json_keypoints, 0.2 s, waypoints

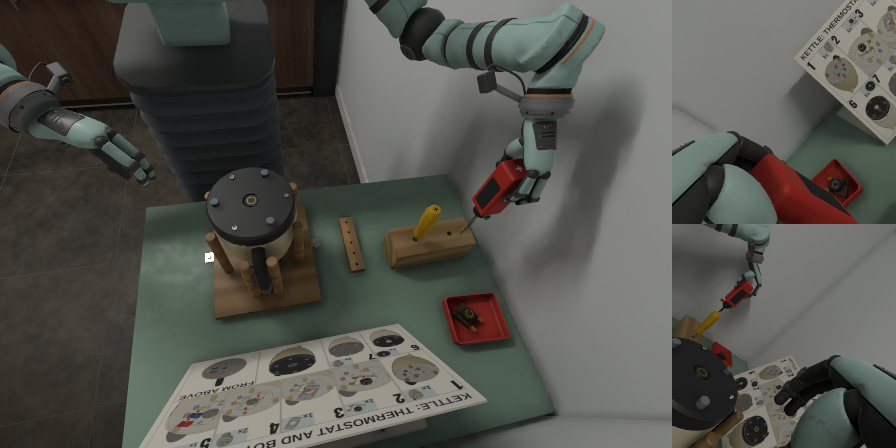R 405 -68 306, 24 34 -91, 52 75 42, 42, tips 13 12 105, 18 67 105, 4 66 105. L 495 494 296, -1 -2 -100, -100 2 1, 36, tips 12 -11 105, 18 -60 105, 4 -59 105. Base. Camera 740 130 693, -47 17 -87, 19 98 8
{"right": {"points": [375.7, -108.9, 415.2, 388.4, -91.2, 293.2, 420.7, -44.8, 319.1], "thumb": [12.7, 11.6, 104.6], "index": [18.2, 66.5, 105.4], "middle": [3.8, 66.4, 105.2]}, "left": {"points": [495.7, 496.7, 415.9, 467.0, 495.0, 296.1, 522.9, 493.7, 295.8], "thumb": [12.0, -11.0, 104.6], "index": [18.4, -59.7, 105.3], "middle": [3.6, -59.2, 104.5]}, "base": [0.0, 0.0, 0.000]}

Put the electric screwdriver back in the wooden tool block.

{"right": {"points": [375.8, -109.6, 415.1, 388.6, -91.7, 293.1, 420.9, -45.4, 319.1], "thumb": [12.6, 11.8, 104.6], "index": [18.2, 66.2, 105.4]}, "left": {"points": [477.7, 503.5, 395.7, 456.4, 502.0, 275.9, 497.0, 501.1, 275.5], "thumb": [16.2, -47.5, 93.5], "index": [17.1, -38.2, 97.8], "middle": [4.4, -47.5, 100.7]}, "base": [0.2, 0.1, 0.000]}
